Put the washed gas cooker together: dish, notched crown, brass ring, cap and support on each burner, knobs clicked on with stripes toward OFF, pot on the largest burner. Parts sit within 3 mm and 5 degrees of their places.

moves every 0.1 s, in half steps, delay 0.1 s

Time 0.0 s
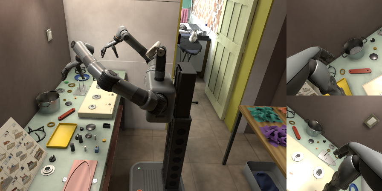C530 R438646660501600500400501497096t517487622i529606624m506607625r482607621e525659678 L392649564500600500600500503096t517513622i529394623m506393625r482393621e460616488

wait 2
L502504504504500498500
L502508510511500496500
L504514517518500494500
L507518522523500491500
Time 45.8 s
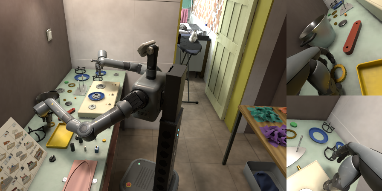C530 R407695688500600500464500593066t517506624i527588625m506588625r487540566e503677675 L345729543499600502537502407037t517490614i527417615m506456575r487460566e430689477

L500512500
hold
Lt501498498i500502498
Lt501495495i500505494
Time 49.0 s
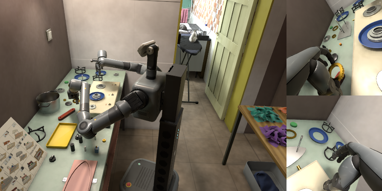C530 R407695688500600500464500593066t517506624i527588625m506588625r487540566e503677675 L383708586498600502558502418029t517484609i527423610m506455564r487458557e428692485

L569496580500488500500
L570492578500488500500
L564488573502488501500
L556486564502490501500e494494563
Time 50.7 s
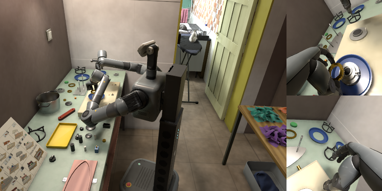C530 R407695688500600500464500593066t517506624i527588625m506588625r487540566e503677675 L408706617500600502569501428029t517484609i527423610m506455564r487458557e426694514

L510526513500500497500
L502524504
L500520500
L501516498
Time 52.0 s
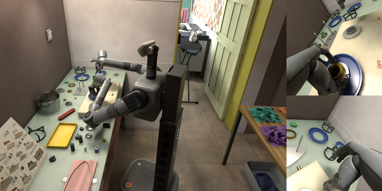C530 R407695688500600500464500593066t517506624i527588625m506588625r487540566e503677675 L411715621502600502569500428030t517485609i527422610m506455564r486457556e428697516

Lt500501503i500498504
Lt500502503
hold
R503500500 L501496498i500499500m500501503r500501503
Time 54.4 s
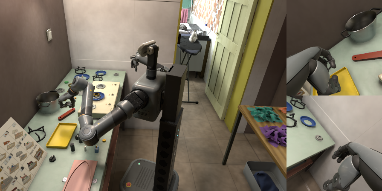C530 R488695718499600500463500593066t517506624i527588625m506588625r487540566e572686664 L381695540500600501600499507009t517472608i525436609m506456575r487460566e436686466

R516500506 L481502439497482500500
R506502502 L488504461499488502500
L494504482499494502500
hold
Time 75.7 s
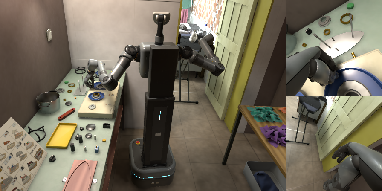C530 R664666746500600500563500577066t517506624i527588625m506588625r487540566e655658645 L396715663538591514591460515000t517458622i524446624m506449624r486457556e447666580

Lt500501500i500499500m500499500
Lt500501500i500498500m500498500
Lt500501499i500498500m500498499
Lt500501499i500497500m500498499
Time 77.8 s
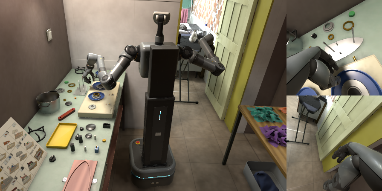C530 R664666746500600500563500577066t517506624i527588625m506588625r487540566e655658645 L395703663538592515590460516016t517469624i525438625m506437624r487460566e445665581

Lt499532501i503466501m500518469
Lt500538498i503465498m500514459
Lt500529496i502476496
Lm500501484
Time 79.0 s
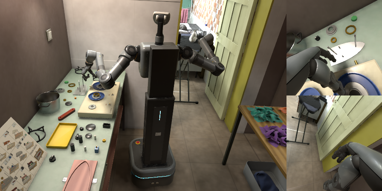C530 R664666746500600500563500577066t517506624i527588625m506588625r487540566e655658645 L392695664536592516590462519048t517497626i528409625m506456575r487460566e442664582

L434438504495480509500t500499496i499510486
L415462507494474510500t500495491i500503493
L408488506492468512500t500490485i500502495
L410506504491468513500t501485494i500508499m500500499r500500499e453476536
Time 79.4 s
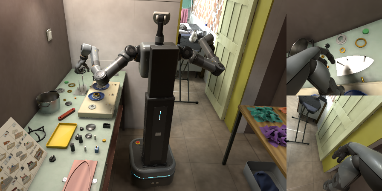C530 R664666746500600500563500577066t517506624i527588625m506588625r487540566e655658645 L377685665527595518588468535038t517492620i527420612m506456575r487460566e432661588

L414516503488468514500t500502500i500501498m500499500r500500501e456474536
L418520504488468514500t500500496e458478540
L420526505490466512500t500493496i499506498m500500499r500500499e460480544
L422532502488466511500t500501497i500499500m500501500r500500499e463486550
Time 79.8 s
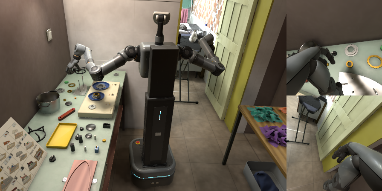C530 R664666745500600500563500577066t517506624i527588625m506588625r487540566e655658645 L358688666515598515579479558032t517487613i527422610m506456575r487460567e422656597

L425536502487468510500t500501498r500500499e465486554
L431542501487468510500m500500501r500500501
L433550501487468510500
L438564502487470510500i500499500
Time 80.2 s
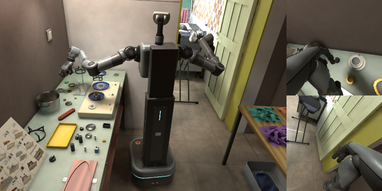C530 R664666746500600500563500577066t517506624i527588625m506588625r487540566e655658645 L341696666506599509563490577031t517486610i527422611m506456575r487460566e414653609

L443574502485470508500
L457578501489478507500
L474574499493486505500
L488562498496492502500
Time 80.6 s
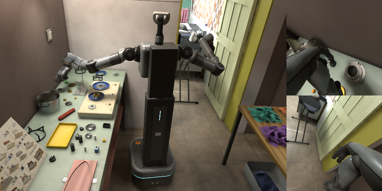C530 R664666746500600500563500577066t517506624i527588625m506588625r487540566e655658645 L330710666501600501547499588031t517486610i527421611m506456575r487460567e410655625

L496542499
L500522500
hold
hold
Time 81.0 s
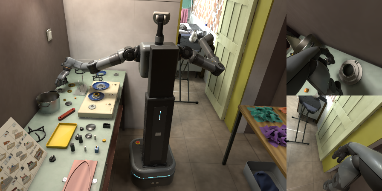C530 R664666746500600500563500577066t517506624i527588625m506588625r487540566e655658645 L329718666500600499544501590031t517486610i527421611m506456575r487460567e410658631

hold
L492504501
L480512502
L475522502
L473530504500502503500
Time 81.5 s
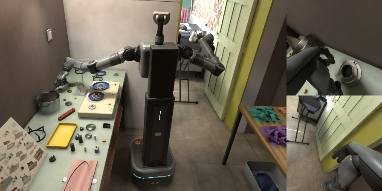C530 R664666745500600500563500577066t517506624i527588625m506588625r487540566e655658645 L327719666500600499544501590031t517486610i527421611m506456575r487460567e410659633

L482530503
L493526502
L498522499
L500520500
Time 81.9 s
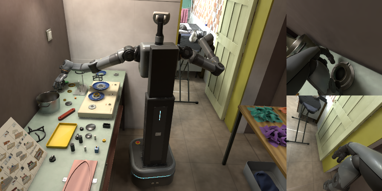C530 R664666746500600500563500577066t517506624i527588625m506588625r487540566e655658645 L323725666499600499545501589031t517486610i527421611m506456575r487460567e411661640

L500516500
L500512500
L500506500
L500502500
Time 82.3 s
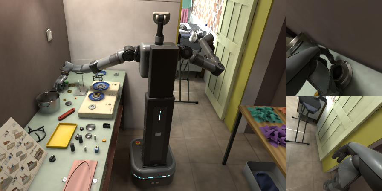C530 R664666746500600500563500577066t517506624i527588625m506588625r487540566e655658645 L323729666499600499545501589031t517486610i527421611m506456575r487460567e412662642

hold
Lt500498498i500503498
Lt500496498i500505498
hold
Lt500495500i500505500
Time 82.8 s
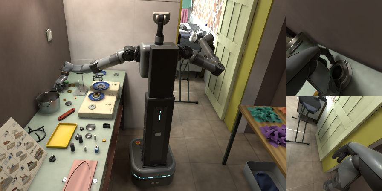C530 R664666746500600500563500577066t517506624i527588625m506588625r487540566e655658645 L323729666499600499545501589027t517484608i527424609m506456575r487460567e412663642

Lt500496500i500502500
Lt500499500m500500499
Lt500497499i500503499m500500498r500500498
Lm500500497r500500497
Lt501496499i500504499m500500497
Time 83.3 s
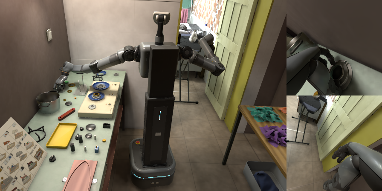C530 R664666746500600500563500577066t517506624i527588625m506588625r487540566e655658645 L323729666499600499545501589025t517482608i526426609m506456574r487460567e412662642

Lm500500497r500500497
Lt501495499i500505499m500500497
L500498500t501494499i500506499m500500497r500500497
L500484500m500500497r500499498
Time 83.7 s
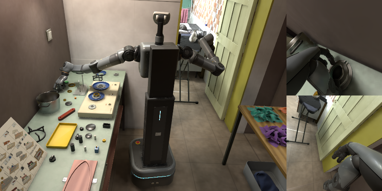C530 R664666746500600500563500577066t517506624i527588625m506588625r487540566e655658645 L323729666499600499545501589025t517482608i526426609m506456570r487460562e412662642

L500466500t501493498i500507498m500500497r500499498e491480479
L501442498500502500500t501492498i500508497r500499498
L504422498500508500500
L510406498501516498500t501490498i499509497m500499498r500499498
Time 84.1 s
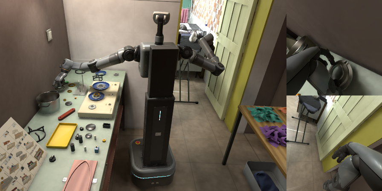C530 R664666746500600500563500577066t517506624i527588625m506588625r487540566e655658645 L323720666499600499546501589025t517482608i526426609m506456567r487459560e410659638

L517398499501524498500
L524406500500532500500i499510496m500499498r500499498
L527420499498536499500
L528434501500538497500
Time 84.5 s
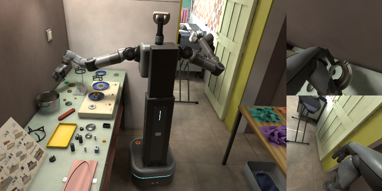C530 R664666746500600500563500577066t517506624i527588625m506588625r487540566e655658645 L327700666498600499563502577025t516482608i526426609m506455565r486457558e409650622

R500500500 L529446503501538498500
L527456502501538498500
R500500500 L527460499500536500500
L528464498500536500500
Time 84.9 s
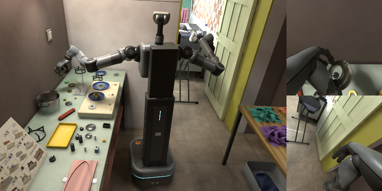C530 R664666746500600500563500577066t517506624i527588625m506588625r487540566e655658645 L334689667499600500583501556025t516482608i526426609m506455565r486457557e412646610

L530470499500538500500e521498457
L531474500500538500500e521498460
L531478500501538498500e524500460
L531480500501538498500
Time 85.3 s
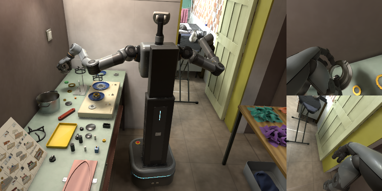C530 R664666746500600500563500577066t517506624i527588625m506588625r487540566e655658645 L340682667498600500595502530025t516482608i526426609m506455565r486457557e417646600

L533482502501538498500e526518470
L533484502500536500500e527534478
L533488502498536499500
L534490503500538497500e527522478
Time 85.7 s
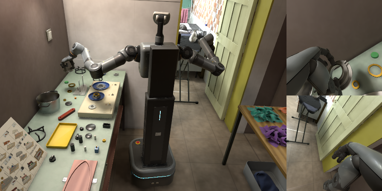C530 R664666746500600500563500577066t517506624i527588625m506588625r487540566e655658645 L348679667498600500600502502025t516482608i526426609m506455565r486457557e423650593

L534490503501538498500t503489497m500500499r500500499e529534485
L533492502501538498500e529532485
L534494500500538500500
L536494501500538500500e527518484
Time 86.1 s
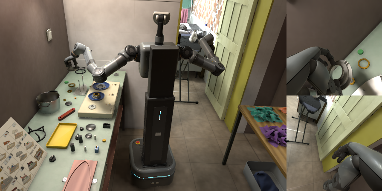C530 R664666746500600500563500577066t517506624i527588625m506588625r487540566e655658645 L355677667499600501596501473025t517482608i526426609m506455564r486457556e429655589

L536496501501538498500e526532494
L536498501501538498500e525530495
L536498501500538500500e523512488
L537498503500538500500
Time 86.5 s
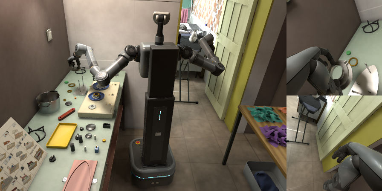C530 R664666746500600500563500577066t517506624i527588625m506588625r487540566e655658645 L363676667499600501585502447025t517482608i526426609m506455564r486457556e435661586

L538498501501536498500
L538500501500536497500e518510491
L538500501500538497500e515526505
L538504501501538498500e516528506
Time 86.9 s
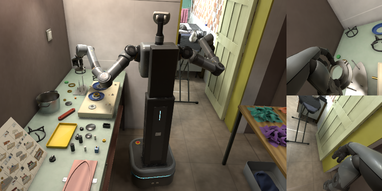C530 R664666745500600500563500577066t517506624i527588625m506588625r487540566e654658645 L371676668499600501567501425025t517482608i526426609m506455564r486457556e439662583

L538504501500538500500e517516499
L540506500500538500500
L540508500501538498500
L541510501500538497500
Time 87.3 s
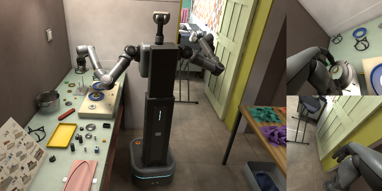C530 R664666746500600500563500577066t517506624i527588625m506588625r487540566e654658645 L380677668499600501543501410025t517482608i526426609m506455564r486457556e443666583

L540514502498538499500
L540518502500538500500
L541520501501538498500
L544524501501538498500
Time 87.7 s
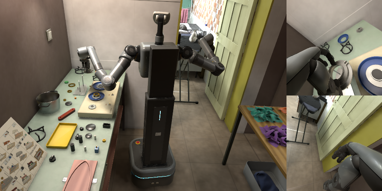C530 R664666746500600500563500577066t517506624i527588625m506588625r487540566e654658645 L389681668500600501515501401025t517482608i526426609m506455564r486457556e445667582

L544530501500538500500
L544538501498536499500
L541548501500536497500
L536560501501532498500
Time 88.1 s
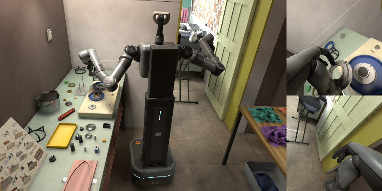C530 R664666746500600500563500577066t517506624i527588625m506588625r487540566e654658645 L398688668500600501487501401025t517482608i526426609m506455564r486457556e448668581

L528566501500524500500
L517554499500514500500
L508536499
L503518500
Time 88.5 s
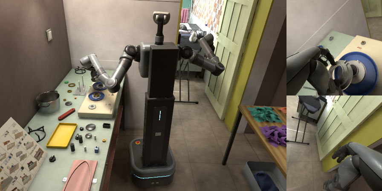C530 R664666746500600500563500577066t517506624i527588625m506588625r487540566e654658645 L403701668501600501471501404025t517482608i526426609m506455564r486457556e452670581

L500506500
hold
hold
L510502501
L521506503
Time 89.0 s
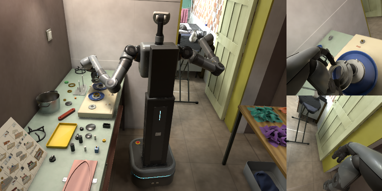C530 R664666746500600500563500577066t517506624i527588625m506588625r487540566e654658645 L403702668501600501472501404025t517482608i526426609m506455564r486457556e453671581

L532514506
L535520506
L526522504
L514524502
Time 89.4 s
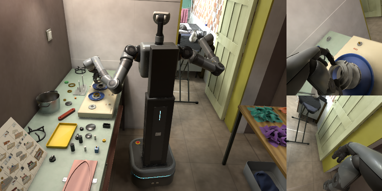C530 R664666746500600500563500577066t517506624i527588625m506588625r487540566e654658645 L409705669501600501472501404025t517482608i526426609m506455564r486457556e457672580

L507524501503500500500
L501526498
L500524500
L500520500
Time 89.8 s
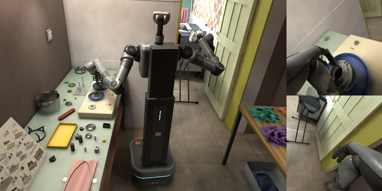C530 R664666746500600500563500577066t517506624i527588625m506588625r487540566e654658645 L411711669501600502472502404025t517482608i526426609m506455564r486457556e460673580

L500516500
L500510500
L500504500
hold
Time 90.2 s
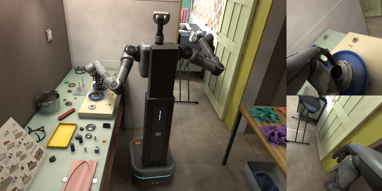C530 R664666746500600500563500577066t517506624i527588625m506588625r487540566e654658645 L411714669501600502472503404025t517482608i526426609m506455564r486457556e461674580

hold
Lt501495499i500505499
Lt500500501i500501500
Lt500501500i500499500
Lt500502500i500498500
Lt500503500i500497500
Lt500503501i500496500
Lt500505503i500495503m500501504r500501504
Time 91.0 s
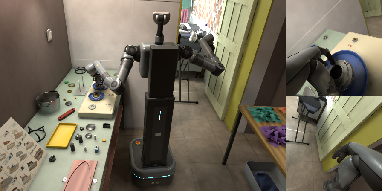C530 R664666746500600500563500577066t517506624i527588625m506588625r487540566e654658645 L411715669501600502472503404028t517484608i527424609m506455564r486457556e461674580

Lm500500506r500501505
Lt500504504i500498503m500500506r500501505
L498504499t500504503m500500506r500501506
L498496499t500504503m500501505r500501505
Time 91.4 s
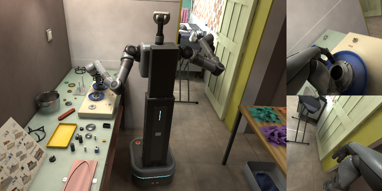C530 R664666746500600500563500577066t517506624i527588625m506588625r487540566e654658645 L411714669501600502472502404032t517486610i527419612m506455569r487458561e460673580

L498484499t500505502m500501504r500501504
L495466512500498500500t500495496i499505496m500500503
L491452532500494500500t500488495i499511496r500500501
L488458558500488500500t500488496i499511497
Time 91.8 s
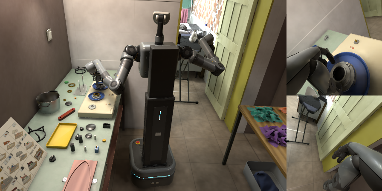C530 R664666745500600500563500577066t517506624i527588625m506588625r487540566e654658645 L411710670501600502472502404034t517489612i527421612m506456574r487460566e459673580

L484474586500482500500i500503499
R500500500 L484490602500478500500t501500499i500503499m500500499
L487498607500476500500t500502499i500502500m500501500
L493502607500476500500t500499499
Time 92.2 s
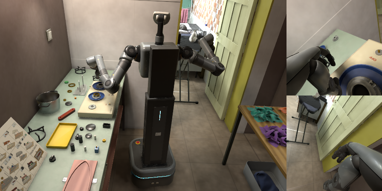C530 R664666745500600500563500577066t517506624i527588625m506588625r487540566e654658645 L408704687501600502484502401019t517478608i526429609m506456575r487460566e447676589

L501504606499476502500t500497500
R499500502 L505506605500474503500t500499500
R499500502 L513508605502474501500t500497500i499505499m500500498r500500499
L521510605502474501500t500499500i500501500m500499500r500500501
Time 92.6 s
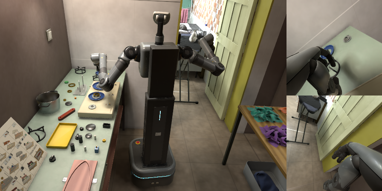C530 R664666745500600500563500577066t517506624i527588625m506588625r487540566e654658645 L408704710500600501503501400016t517477607i526432609m506457575r487460566e436681604

L528512603499474502500t500498499i500502499m500499500r500501500
L536514599499472502500t500499500i500497500r500500501
L543516597502472501500
L553522592502474501500t500500501i500498501
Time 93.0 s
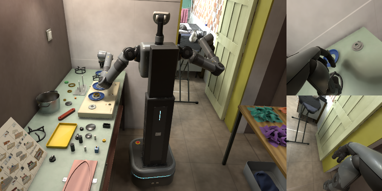C530 R664666746500600500563500577066t517506624i527588625m506588625r487540566e654658645 L413707732500600500523500403014t518475607i526434608m506456575r487460567e432686623

L559526587502474501500
L559530576500476500500
L556532561500480500500
L543532542502486501500
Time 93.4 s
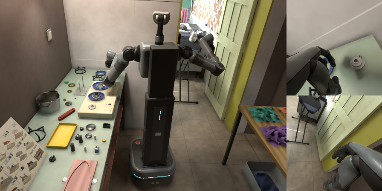C530 R664666746500600500563500577066t517506624i527588625m506588625r487540566e654658645 L425712750500600500542500409015t517475608i526432609m506456575r487460567e437691642

L525530524502492501500
L511522509500496500500
L503510503
hold
